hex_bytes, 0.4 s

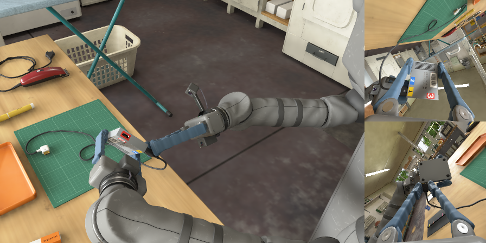R -52 521 507, -80 -8 -60, -48 70 54, 17. L -133 540 523, -17 32 93, -77 -63 8, 69. Camera 676, 1 66 75, 100 -2 0

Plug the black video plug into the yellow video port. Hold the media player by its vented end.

7F3802800800800800FFF800800800800800800860
